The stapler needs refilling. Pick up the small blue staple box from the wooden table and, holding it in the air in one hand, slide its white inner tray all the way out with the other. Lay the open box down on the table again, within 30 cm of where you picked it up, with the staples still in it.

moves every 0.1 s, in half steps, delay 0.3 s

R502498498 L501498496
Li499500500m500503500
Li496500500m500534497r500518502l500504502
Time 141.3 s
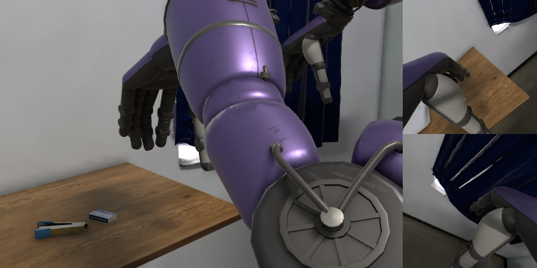C514 R574549577500600500445500583168t526482716i537682718m507683719r478684713l451681680e708458591 L485557460500600500556500417168t526518716i537318718m507317719r478316713l451319680e524542326

Li493500499m501577474r501572489l503539511
Li492500499m503593433r503602448l510593492
Li494499499m503566426r504586407l513605443
Lm503527448r503538420l509566421
Li499500500r502507459l502517439
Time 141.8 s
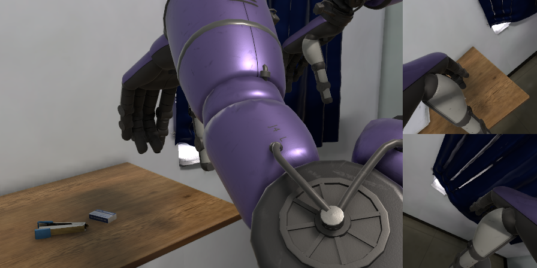C514 R574549577500600500445500583168t526482716i537682718m507683719r478684713l451681680e708458591 L485556460500600499556500417134t526519716i530318718m508397689r478392697l455368690e524542326

Lm501502489l500499477
Lm500500492r501500497l500497492
Lr500499498l501499495
Ri498500500m500491500r500499500 Ll501500497
Ri495500500m500450492r500469501l501490505 Ll501500498
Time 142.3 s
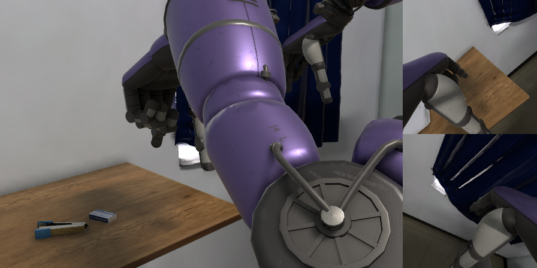C514 R574549577500600500445500583168t526482716i537682718m507683719r478684713l451681680e708458591 L485557460500600500556500417122t526519716i527317717m511424632r483430617l462433608e524542326

Ri492500499m502408456r501417481l505446510
Ri492500499m503413426r504393429l512397480
Rm502451425r504428412l511403429
Rm502485457r503474430l505450423
Rm501497484l501494453
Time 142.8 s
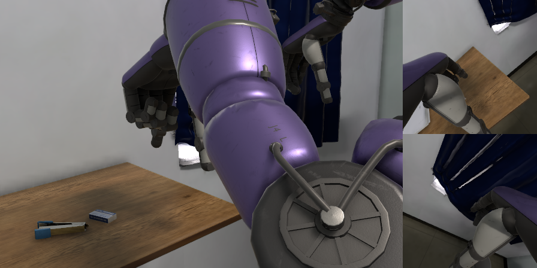C514 R574549577500600500445500583128t526481716i530681718m509591675r479595688l457618688e708458591 L485557460500600500556500417122t526519716i527317717m511424630r483430616l463432605e524542326

Rm501499495r501500491l501501487
Rr500500497l501500497
Rt500505501i500487502r500501498l501500493 Lt500495501i500513502
R501498496t500512502i500481502 L500500498500496500500t500488501i500519502
R498498492496500503500t500513501i500483501r500500499 L494502499500490500500t500488501i500517501
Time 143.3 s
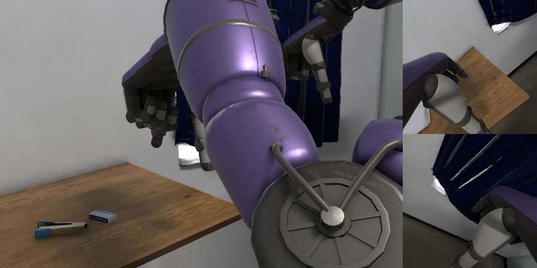C514 R574549577500600500445500583122t526481716i527682717m511576630r483570617l462567610e708458591 L485557460500600500556500417122t526519716i527317717m511424630r483430616l463432605e524542326

R493498487493500503500t500513500i500488500 L488504500500482500500t500487500i500512500
R491498483491500504500t500510500i500488500 L486506503500476500500t499487500i499513500
R488496478489502506500t500512500i500487500 L480506504500470502500t499487500i499513500
R487498476489502506500t500512500i500488500 L478506502500466502500t500487500i500512500
R486498478489500506500t500511500i500488500 L478506502500466502500t500488500i500512500
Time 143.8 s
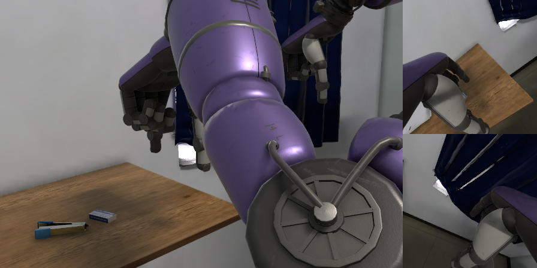C514 R572549575498600495445503583090t527500718i527657719m511576630r483570616l462568604e708459592 L482558460500600499566499425090t526500718i527343719m511424630r483430616l463432605e523541328

R485498476487500509500t500511500i500495500 L476508503500466502500t500488500i500512500
R487496476487502509500t500511500i500495500 L476510505500466502500t500489500i500512500
R487498476487502507500t500510500 L478508504500468502500t500489500i500512495
R485498474487500507500t500501500i500495500 L478508502500468502500t500490500i500512488
R485498476487500509500t500499500i500499500 L476508503498466500500t500490500i502512481
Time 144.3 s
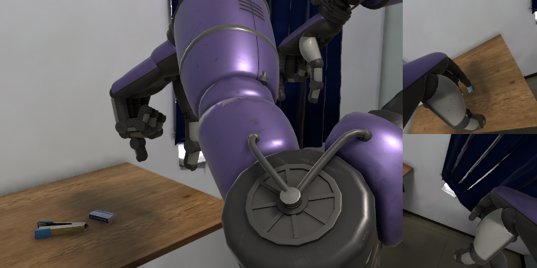C514 R568549568492598484446509583065t527517718i527642719m511576630r483570616l462568604e709463592 L475560462500600500588500452060t526481718i526363719m511424630r483430616l463432605e519542335

R487498476489500508500t500501500i500498500 L476510503498466500500t500490494i502511484
R487500476487500507500t500511499i500491499m500500496r500501497l501501497 L476508505500468500500t500490488i502511491e474492556
R485500474487502507500t500504500i500501500m499500500r499500500l501500500 L476510505500468502500t502490484i501503498e471482550
R485498476487502509500r500500501 L474508501498466502500t502491484i501504500e479496561
R487498476487500509500l500500502 L478508502500466500500t502489490e485508570
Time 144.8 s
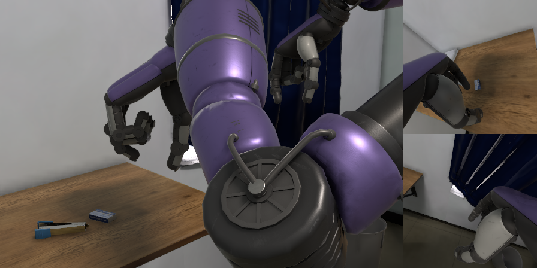C514 R563549561486595473445515582056t527524718i527636719m511576629r483570615l463568603e709468593 L468563463501600500599499484033t527463712i529383698m511424630r483430616l463432605e515543346

R487498476487500507500m500500501 L479506506500468500500t501492497i500501500e474482556
R488498478489502506500 L479508506500470500500t499499503i500505498m500500498r500500498l500500498e456440535
R488496480491502506500 L478504502500472500500t500504501i500501499m500500501r499500500l500500499e449414522
R492500481491500506500 L484504499502476500500t501501498i500501500l500500501e457418519
R490500482491500506500 L484502501502478500500t501498497r500500501l500500501e464428525
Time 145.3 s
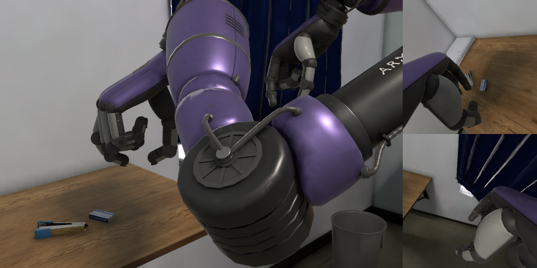C514 R558548554479590462445521581057t527525718i527639719m510576630r483570616l462568605e709474593 L461566465500600499598500518019t529451698i530387698m511424629r483430615l463432604e507535356

R490500482491500506500 L484504501502478498500e469438530
R491498483491502506500 L482502499504478497500t500493498i500503499m500499499r500500499l501500499e474444534
R493498483491502506500 L484504501504478497500t501490497i501508497m500500495r500500495l501499496e479454537
R492498481491500506500 L486502501502478498500t500498499i500502499m500499500r499500500l501500500e480456543
R491500483493500505500 L484506503502478500500t500502501i499498501r500500502e482460544
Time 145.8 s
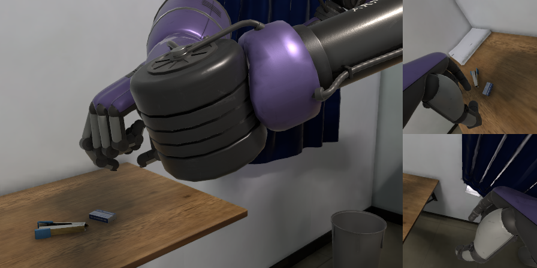C514 R554548549475586455444525579057t527524718i527639719m510576630r483571616l462568605e710478593 L456569466499600499591501542018t529450696i530388698m511424630r483430615l462432604e498514359

R489500484491500504500 L482508501502476500500e484462552
R488498478489500506500 L480512502502472500500e486468556
R487500476489502506500 L476516503502470500500e488474565
R487500476489502506500 L476520505500468500500e490480573
R485500474487502509500 L476522505500466500500e492486575
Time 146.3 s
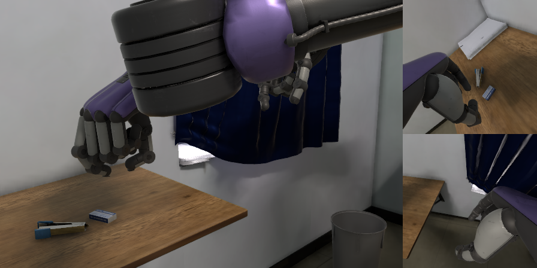C514 R551548544471580447443530577057t527524718i527639719m510576630r483571616l462568605e710483593 L451572467500600500577500564016t529448696i529388698m511424629r483430616l463432604e493500367

R487502474487502509500 L478522504500470500500e495492570
R487500474487500509500 L482520503500476500500e498500565
R487496474487500507500 L488518500500482502500e500506555
R487500474487502507500 L494518499502488502500
R487502476487502507500 L498518498
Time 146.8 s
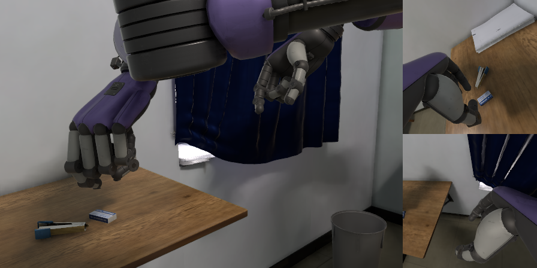C514 R546548537466571439442535574057t527524718i527639719m510576630r483571616l462568605e709490593 L444579468501600499554500584016t529448696i529388698m511424629r483430616l463432604e491495380

R487500476487502509500 L500514498500500502500
R485498476489502508500 L502514500
R485500476489502506500 L504514499
R487502476487502507500 L502514498
R490500480489502506500 L502514498
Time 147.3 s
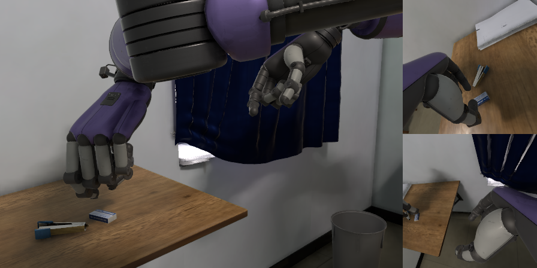C514 R541548530461562432440540570057t527524718i527639719m510576630r483571616l462568605e708497591 L443584468500600500549500587016t529448696i529388698m511424629r483430616l463432604e492497382

R493500483493502505500 L504510499
R495498487495500505500 L502504500
R498498490
L502498498
hold
